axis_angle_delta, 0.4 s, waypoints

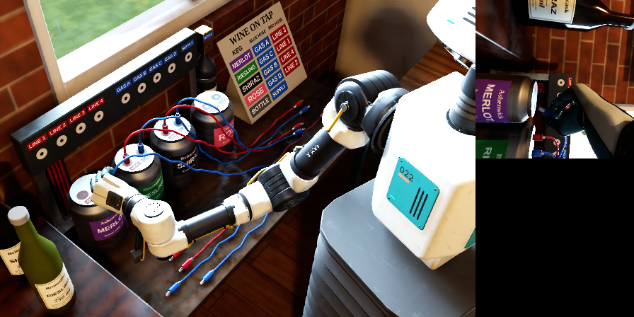R 425 -550 243, -32 -83 -46, 81 -49 32, 9, tips 15 34 124, 22 59 127, 3 58 126, -13 51 122, -27 53 110. Base. Camera 608 303 1187, -38 -58 -72, -85 53 1

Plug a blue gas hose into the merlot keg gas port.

position: 1.0 -4.5 1.7; rotation: -0.58 0.77 0.27 17.9; gripper: 0.0; thumb: 0.2 2.1 -0.7; index: -0.1 -1.5 -0.5; middle: 0.1 -0.6 -0.2; ring: 0.0 -0.1 -0.1; little: 0.0 0.1 0.0
base: 0.0 0.0 0.0
